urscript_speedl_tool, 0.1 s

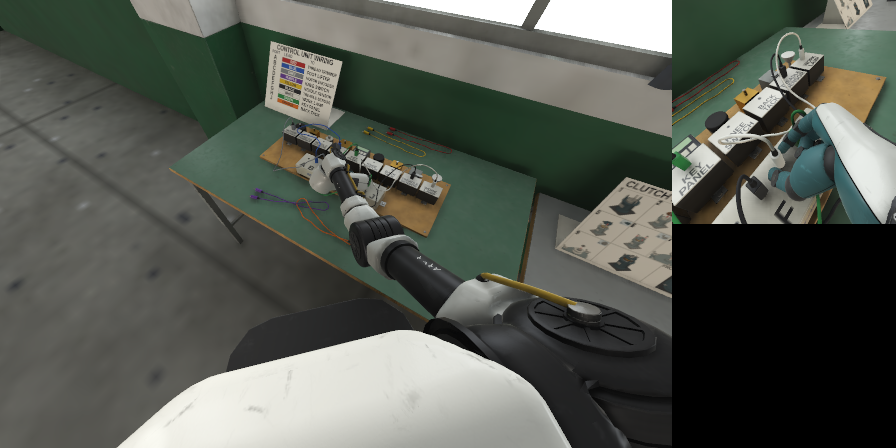R 90 650 618, 12 69 71, 98 3 -20, 10, tips 15 28 124, 16 63 125, 6 44 74, -10 40 65, -22 40 57. Base. Head -12 57. Camera 736, 0 85 53, 100 0 0

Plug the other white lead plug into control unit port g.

speedl(in_tool([0.038, 0.000, -0.028, -0.16, -0.04, -0.16]), a=5)
rq_move(219)
set_thumb([0.000, 0.000, 0.000])
set_index([-0.001, 0.011, 0.000])
set_middle([0.000, 0.000, 0.000])
set_ring([0.000, 0.000, 0.000])
set_little([0.000, 0.000, 0.000])
set_base([0.000, 0.000, 0.00])
set_head([0.00, 0.00])
